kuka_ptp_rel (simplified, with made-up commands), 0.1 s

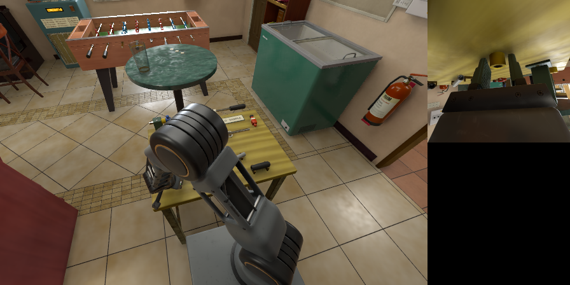R joints -42 33 123 -66 31 131, 418 202 21, 43 -25 -87, 49 87 0, 36. Torso joints 407. Camera 15 146 692, 63 -17 -75, -26 -97 0

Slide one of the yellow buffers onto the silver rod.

GRIP(0.5)
